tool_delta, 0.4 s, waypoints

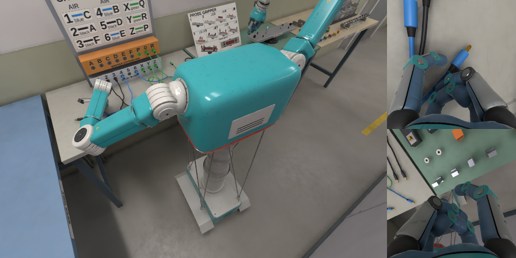R 336 481 1102, -15 98 13, 72 20 -66, 0, tips 0 18 95, 15 0 123, 0 -16 67, -15 0 123. L -513 745 721, -47 87 17, -82 -50 27, 0, tips 0 -18 95, 18 0 123, 0 16 67, -18 0 123. Base. Camera 1597, 1 78 62, 100 -1 0

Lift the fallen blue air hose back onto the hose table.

R499499500500500500500t500505489i500500500m500500509r500500500 L502495493502501499500t500494490i510500503m500501509r489500504 B500500500
